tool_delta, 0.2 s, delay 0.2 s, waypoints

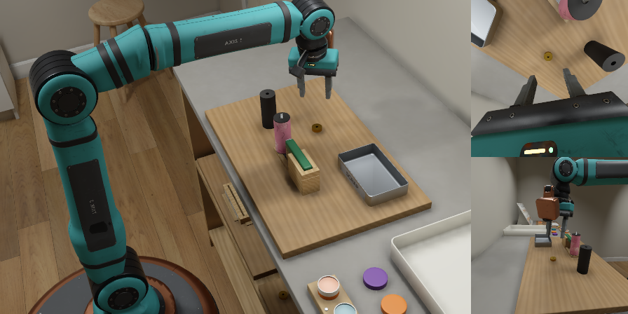R 108 888 1243, 4 99 11, -96 1 27, 53. Camera 1033, -7 65 75, 99 10 0

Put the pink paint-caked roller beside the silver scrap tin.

R517515467509483546500
